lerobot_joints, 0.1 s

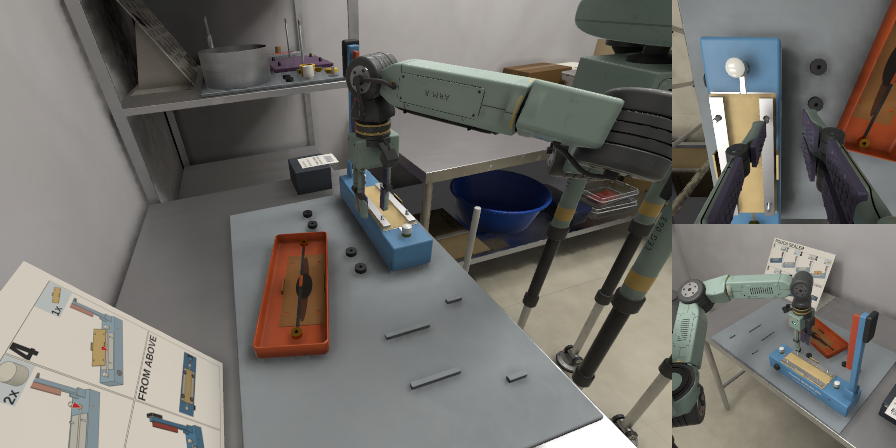R joints -66 113 78 104 65 96 -148, 681 72 929, 0 0 -100, 96 27 0, 36. Torso joints 562. Base. Camera 749 674 1281, 2 -84 -55, -100 2 -6
{"j1.pos": -65.6, "j2.pos": 112.6, "j3.pos": 77.9, "j4.pos": 103.7, "j5.pos": 65.1, "j6.pos": 95.5, "j7.pos": -147.6, "grip.pos": 30, "t1.pos": 562.0, "forward.pos": 0.0, "left.pos": 0.0, "turn_left.pos": 0.0}

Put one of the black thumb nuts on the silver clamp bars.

{"j1.pos": -66.3, "j2.pos": 110.7, "j3.pos": 79.3, "j4.pos": 97.9, "j5.pos": 67.9, "j6.pos": 97.1, "j7.pos": -141.3, "grip.pos": 30, "t1.pos": 562.6, "forward.pos": 0.1, "left.pos": 0.0, "turn_left.pos": 0.0}
